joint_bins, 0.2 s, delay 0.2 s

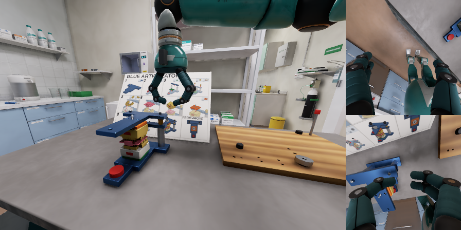R joints 97 58 -69 96 -83 95 19, 492 -165 154, 0 0 -100, -76 -65 0, 27, tips 0 -23 129, 12 21 131, -12 21 131. L joints 104 78 -66 115 -69 98 -27, 398 227 232, 0 0 -100, 0 -100 0, 126, tips 0 75 145, 12 -74 147, -12 -74 147. Torso joints 468. Base. Head -24 14. Camera 193 -38 207, 88 -39 -25, -41 -91 0

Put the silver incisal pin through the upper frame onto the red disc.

118 155 132 139 130 124 127 43 128 127 128 128 127 128 128 126 128 128 128 128 128 128 128 128 255 128 128 128 128 128 128 128 128 128 128 128 128 128 128 128
